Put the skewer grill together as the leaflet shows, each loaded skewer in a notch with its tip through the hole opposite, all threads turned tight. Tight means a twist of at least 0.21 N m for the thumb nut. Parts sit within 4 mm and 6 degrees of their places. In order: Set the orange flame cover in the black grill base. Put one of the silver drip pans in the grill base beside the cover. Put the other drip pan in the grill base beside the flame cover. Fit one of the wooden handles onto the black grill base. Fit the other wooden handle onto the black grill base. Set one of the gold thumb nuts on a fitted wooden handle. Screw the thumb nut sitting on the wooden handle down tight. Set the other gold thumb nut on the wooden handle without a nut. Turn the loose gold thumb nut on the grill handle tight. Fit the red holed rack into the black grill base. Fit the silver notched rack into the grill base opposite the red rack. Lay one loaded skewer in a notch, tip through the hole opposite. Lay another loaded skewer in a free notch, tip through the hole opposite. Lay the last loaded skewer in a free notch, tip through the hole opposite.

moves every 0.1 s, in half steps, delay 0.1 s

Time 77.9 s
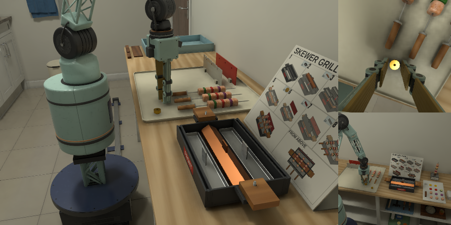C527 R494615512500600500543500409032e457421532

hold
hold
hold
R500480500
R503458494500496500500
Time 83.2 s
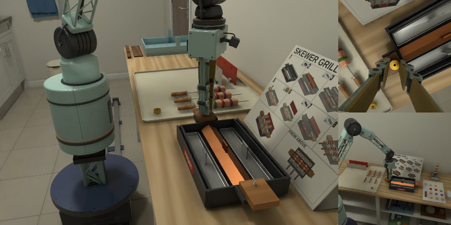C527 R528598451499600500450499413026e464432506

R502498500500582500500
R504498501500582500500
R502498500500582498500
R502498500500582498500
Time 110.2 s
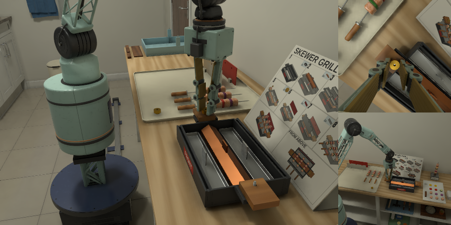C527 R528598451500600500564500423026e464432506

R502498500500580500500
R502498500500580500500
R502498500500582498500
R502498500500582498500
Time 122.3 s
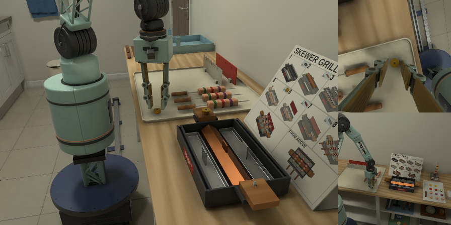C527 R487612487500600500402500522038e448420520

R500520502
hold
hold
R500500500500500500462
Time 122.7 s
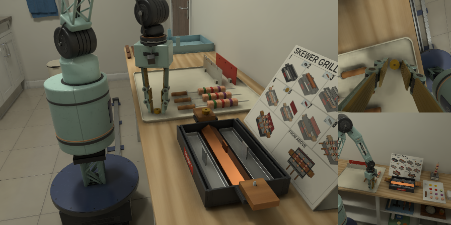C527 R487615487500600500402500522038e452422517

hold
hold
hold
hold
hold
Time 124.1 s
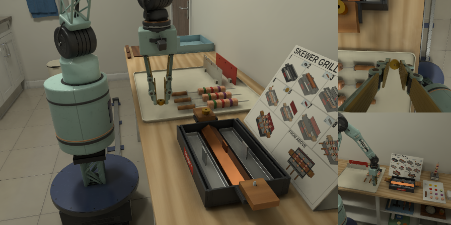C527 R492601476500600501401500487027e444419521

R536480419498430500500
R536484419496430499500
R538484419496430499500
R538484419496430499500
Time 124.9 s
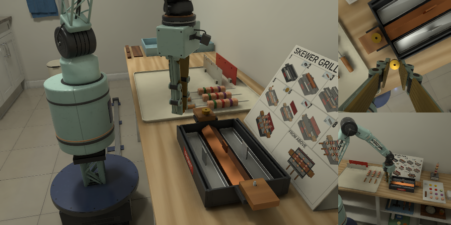C527 R509593442500600502463501407027e451427505

R538488419496428497500
R538488419496428499500
R539490417496428499500
R539490417496428497500
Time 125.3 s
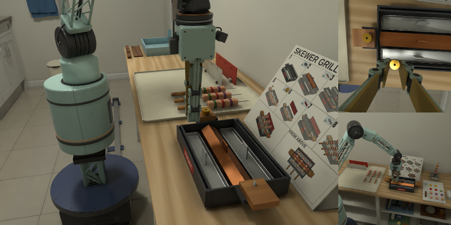C527 R517590424499600502517502401027e456433495

R539490417496428497500
R538492419496428497500
R538492419496428497500
R539492417498428498500
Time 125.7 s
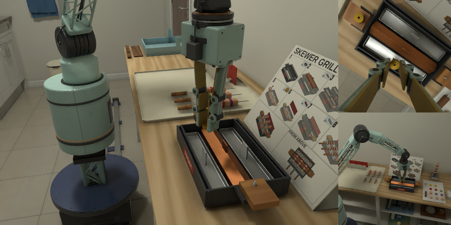C527 R525588407499600501566501425027e461442485

R539494415498426498500
R539496415496426497500
R539496417496426497500
R539496417496428497500
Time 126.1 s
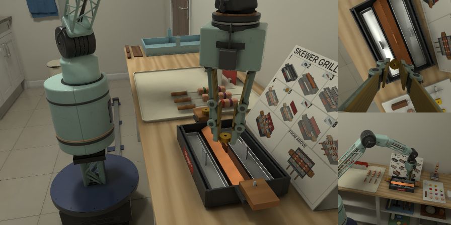C527 R533586389499600502596501471027e467453474

R539502417496428497500
R538512419496430497500
R535524427496436497500
R525534450496456497500
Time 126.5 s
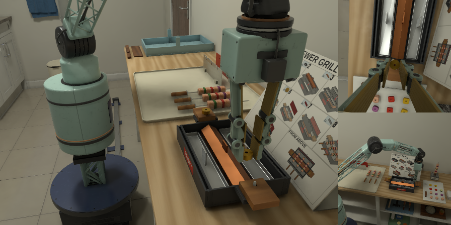C527 R541587371499600501597501523027e473467462

R512534476496478497500
R505522493496492497500
hold
hold
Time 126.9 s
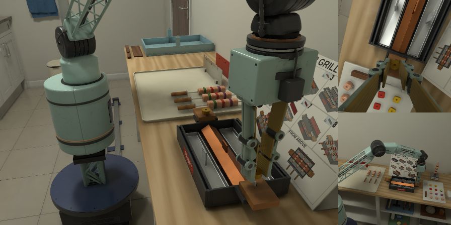C527 R544593366500600500592500539027e476476457

hold
R502508500
R504516501
R504520501
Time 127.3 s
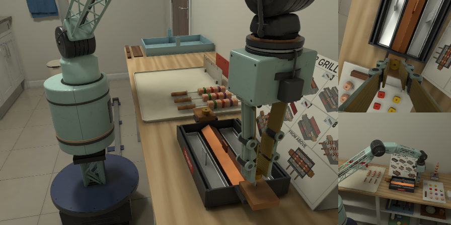C527 R544594366500600500592500538027e476476457

R502516502
R500512500
R500510500
R500508500
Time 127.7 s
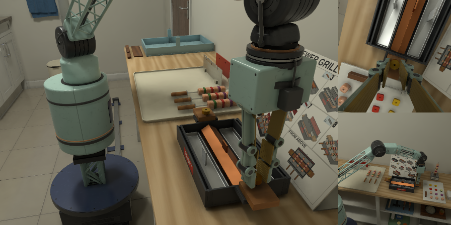C527 R544598366500600500592500538027e477477456

hold
hold
R500502502500534500500
R500502502500568500500
R500502502500582500500
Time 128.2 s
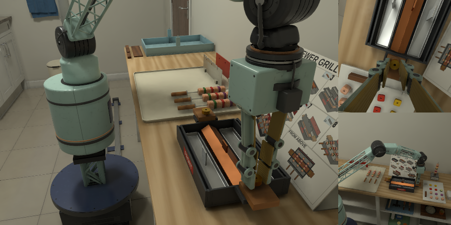C527 R544598366500600500596500529027e477477456

R500502502500582500500
R500502502500582500500
R500502502502582500500
R500502502502584498500
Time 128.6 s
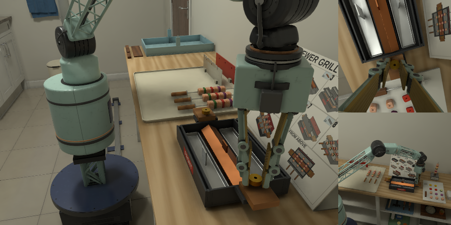C527 R544598366500600499595500469027e477477456

R502502502500584498500
R502502502500582500500
R502500500500582500500
R502500500500582500500
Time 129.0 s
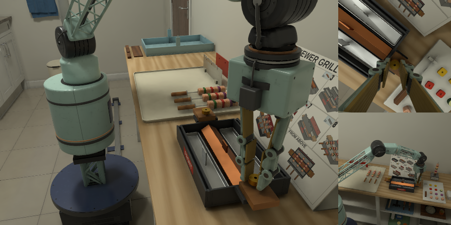C527 R544598366500600500559500420027e477477456

R502500500500582500500
R502500500500582500500
R502500500500582498500
R502500500500582498500
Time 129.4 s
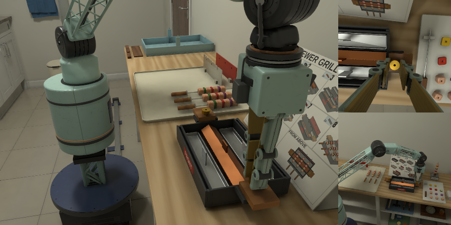C527 R544598367499600500502500400026e477477457

R502500500500582500500
R502500500500580500500
R502500500500580498500
R502500500500582498500
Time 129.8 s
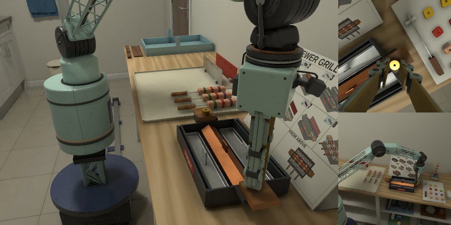C527 R544598367499600500444499417026e477477456

R502500500500582500500
R502500500500582500500
R502500500500582498500
R502500498500582498500
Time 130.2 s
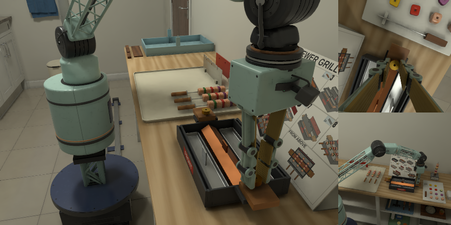C527 R544598367500600500406499465026e477477457

R502498498500582500500
R502498498500582500500
R502498498500582498500
R502498498500582498500
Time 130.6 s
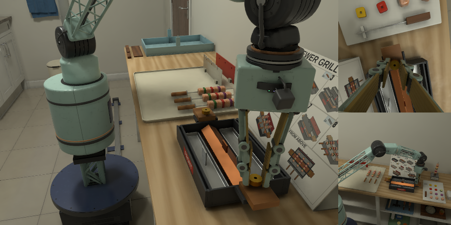C527 R544598367499600500403499526026e477477456

R502498498498582500500
R502498498498582500500
R502498498500582500500
R502498498500580498500
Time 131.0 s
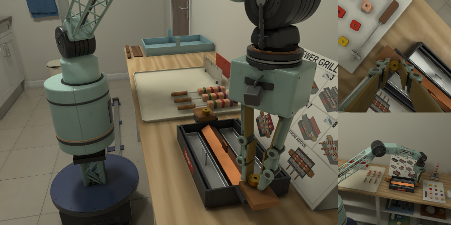C527 R544598367499600500436500577026e477477456

R502498498498580498500
R500498498498582500500
R500498498500582500500
R500498498500582500500
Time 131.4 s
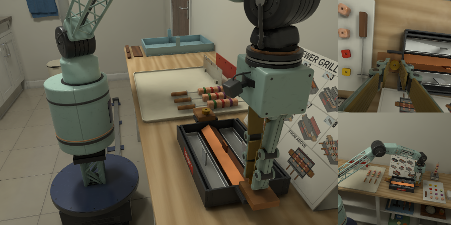C527 R544598367500600500492500600026e477477456

R500498498498582498500
R500498498498582500500
R500498498500572500500
R500498498500542500500
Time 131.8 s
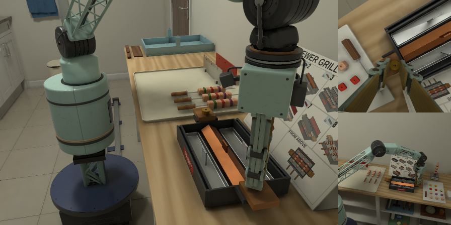C527 R544598366500600500551500586026e477477456

hold
hold
R500498498500498500510
R500498498500498500509
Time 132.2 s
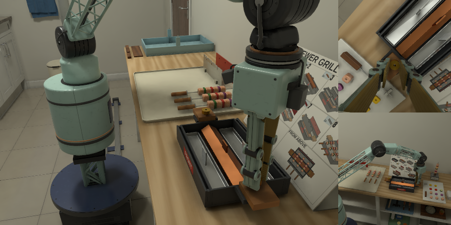C527 R544598366500600500566500575026e477477456

hold
hold
hold
R500500502500476500500
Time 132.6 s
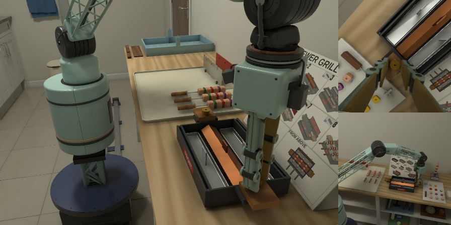C527 R544598366500600500566500575036e477477456

R500498502500442500500
R500498502500424500500
R500500500500420500500
R500500500500418500500
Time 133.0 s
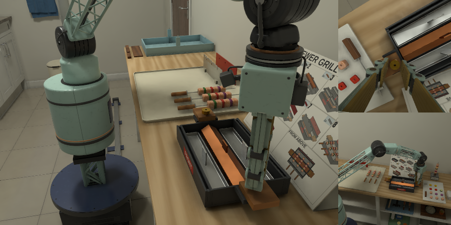C527 R544598366500600500536500593036e477477456

R500500500500418500500
R500500500500418500500
R500500500500420500500
R500500500500420500500
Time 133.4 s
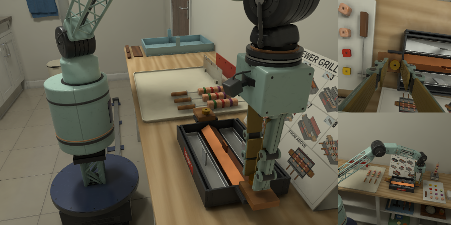C527 R544598366500600500475500597036e477477456

R500500500500420500500
R500500500500418500500
R500500500500418500500
R500500500500420500500
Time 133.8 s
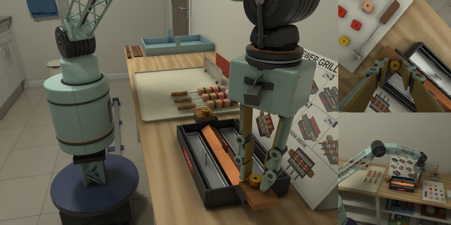C527 R544598366500600500424500565036e477477456

R500500500500420500500
R500500500500420500500
R500500500500418500500
R500502500500418500500
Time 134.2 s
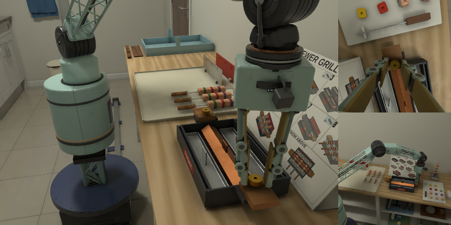C527 R544598366500600500401500511036e477477456

R500500500500420500500
R500500500500420500500
R500500500500420500500
R500500500500420500500
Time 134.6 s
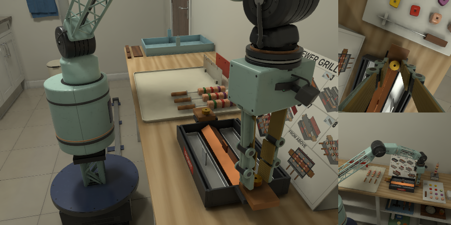C527 R544598366500600500413500451036e477477456

R500500500500418500500
R500500500500418500500
R500500500500420500500
R500498500500420500500
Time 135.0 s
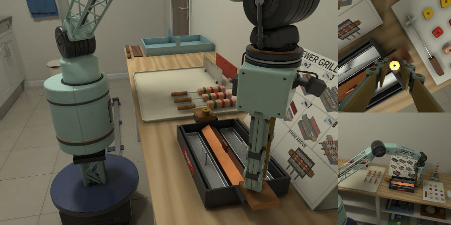C527 R544598366500600500457500410036e477477456

R500500500498420500500
R500500500498418500500
R500500500500418500500
R500500500500420500500
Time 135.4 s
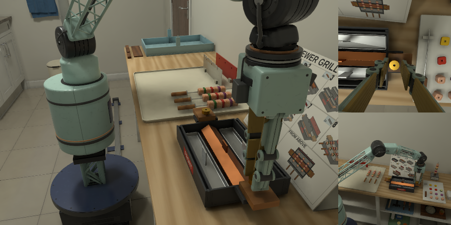C527 R544598366500600500516500401036e477477456

R500500500500420500500
R500498502500420500500
R500502500500418500500
R500502500500418500500
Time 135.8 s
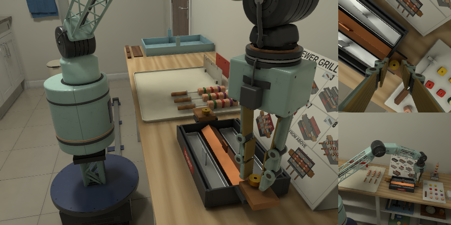C527 R544598366500600500569500428036e477477456

R500500500500420500500
R500500500500420500500
R500498500500420500500
R500500500500420500500
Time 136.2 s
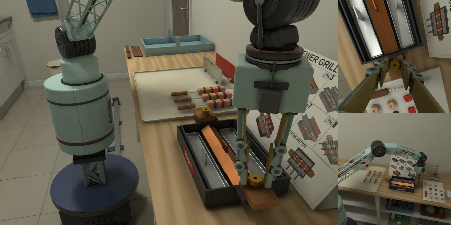C527 R544598366500600500598500481036e477477456

R500500500500424500500
R500500500500452500500
hold
hold
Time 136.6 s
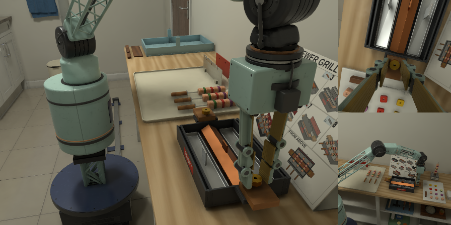C527 R544598366500600500595500532036e477477456

hold
R500500500500500500465
hold
hold
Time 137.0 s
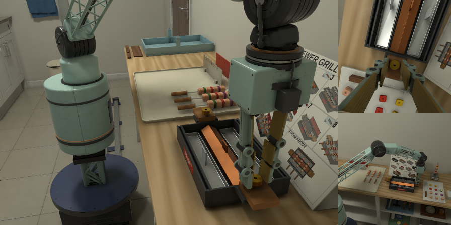C527 R544598366500600500595500532035e477477456

hold
hold
hold
R500500500500506500500
R502502500500534500500
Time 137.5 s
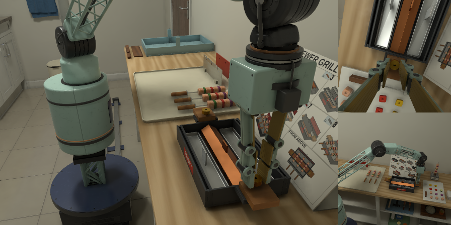C527 R544598366500600500595500532026e477477456

R502502500500564500500
R502502498500578500500
R502502498500582500500
R502502498498582500500
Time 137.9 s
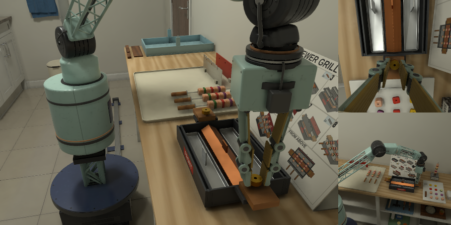C527 R544598366500600500600500493026e477477456

R502502500498582500500
R502502498500582500500
R502502498500582500500
R502502498500582500500
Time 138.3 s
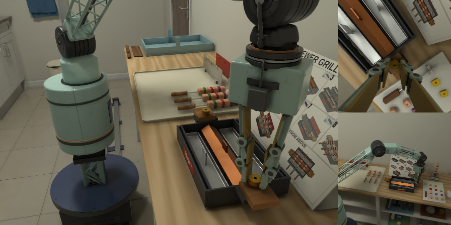C527 R544598366500600500578500437026e477477456

R502502498500582500500
R502502498500582498500
R502502498498582498500
R502502498498582500500
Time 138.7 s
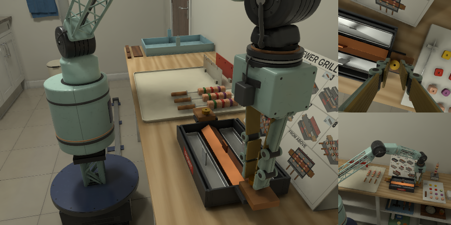C527 R544598366500600500527500404026e477477456

R502502498500580500500
R502502498500580500500
R502502498498582498500
R502502498498582500500
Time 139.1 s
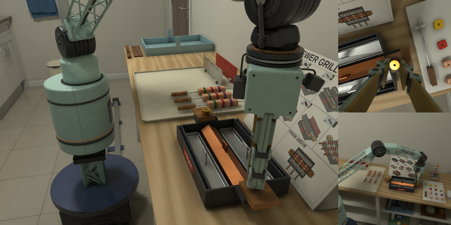C527 R544598367499600500468500405026e477477456

R502502498500582500500
R502502498500582500500
R502502498498582498500
R502502498498582498500
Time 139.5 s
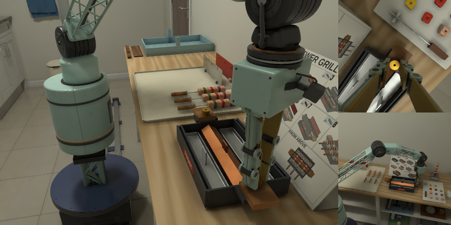C527 R544598367499600500419500441026e477478456

R502502498500582500500
R502502498500582500500
R502502498498582498500
R502502498498582498500
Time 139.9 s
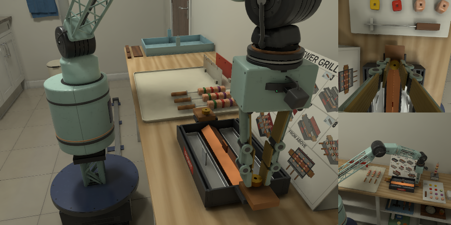C527 R544598367499600500400499499026e477477456

R502502498500582500500
R502502498500582500500
R502502498498582498500
R502502498498580498500
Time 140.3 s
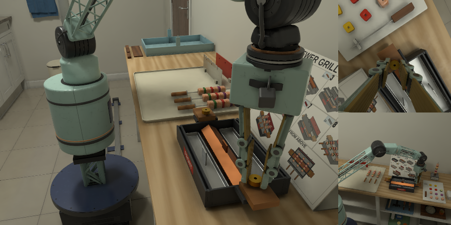C527 R544598367499600500417499556026e477477456

R502502498500580500500
R502502498500582500500
R502502498498582498500
R500502498498582498500
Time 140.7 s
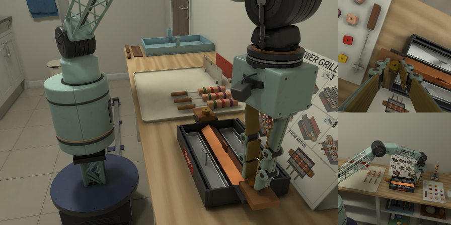C527 R544598367499600500464499593026e477478456

R502502498500582500500
R502502498500582500500
R502502498498582500500
R502502498498582498500
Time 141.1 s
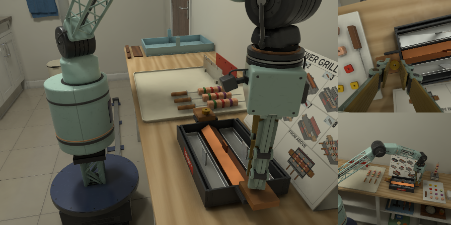C527 R544598367499600500524500597026e477478456

R502502498500568500500
R502502498500538500500
hold
hold
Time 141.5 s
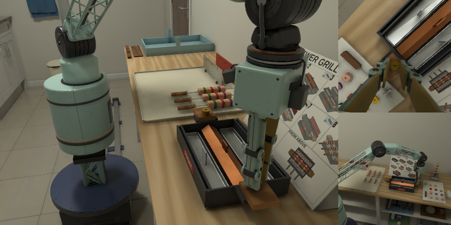C527 R544598366499600501566500575026e477478456

R502502498498500500510
R502502498498500500509
hold
R500502500
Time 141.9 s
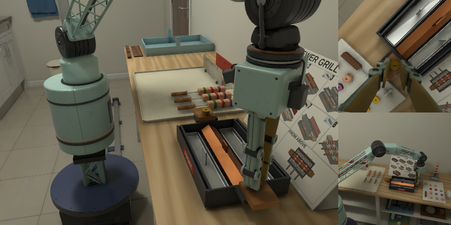C527 R545598366499600500566500575030e477477456

R498500500500498498500
R500498500500472498500
R500500500500440500500
R500500502500422500500
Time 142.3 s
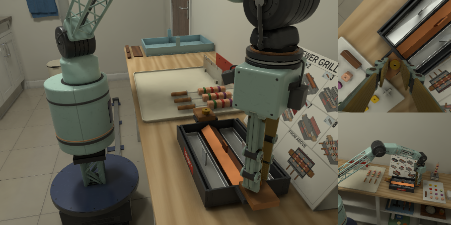C527 R545598366500600500560500580036e477477456

R500500500500418500500
R500500500500418500500
R500500500500418500500
R500500500500420500500
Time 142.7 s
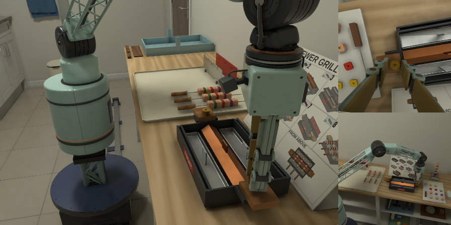C527 R545598366500600500504500600036e477477456

R500500500500420500500
R500500500500420500500
R500500500500420500500
R500500500500418500500
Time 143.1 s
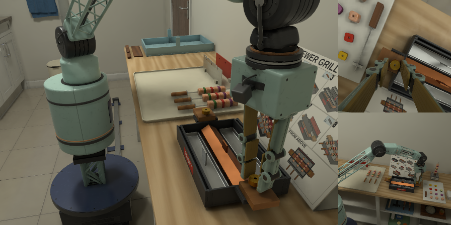C527 R545598366500600500446500584036e477477456

R500500500500418502500
R500500500500420502500
R500500500500420500500
R500500500500420500500
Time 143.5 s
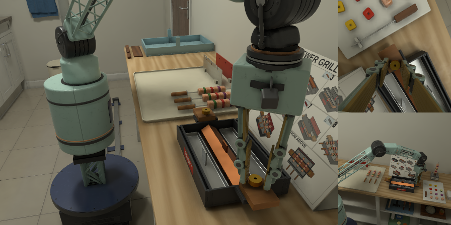C527 R545598366500600500408500538036e477477456

R500500500500420500500
R500500500500418500500
R498500500500418500500
R500500500500420500500
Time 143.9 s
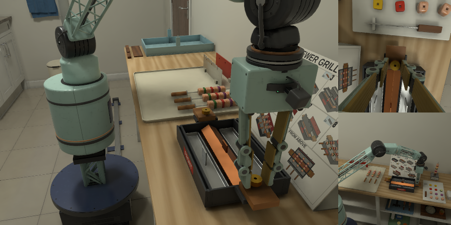C527 R545598366500600500402500478036e477477456

R500500500500420500500
R500500500500418500500
R500500500500418500500
R500500500500420500500
